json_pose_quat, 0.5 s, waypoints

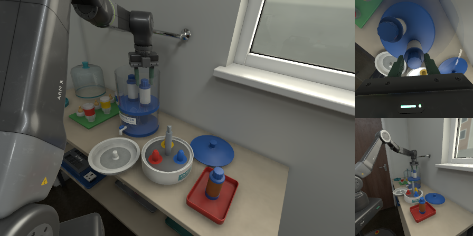R 388 545 992, 0 0 -100, 100 0 0, 47. Base. Camera 230 -165 1297, 35 76 -55, 93 -37 8
{"arm": {"position": [0.388, 0.545, 0.992], "rotation": [0.000, -0.708, -0.706, 0.000], "gripper": 0.047}, "base": [0.000, 0.000, 0.000]}

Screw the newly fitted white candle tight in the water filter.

{"arm": {"rotation": [-0.001, -0.259, -0.966, -0.001]}}
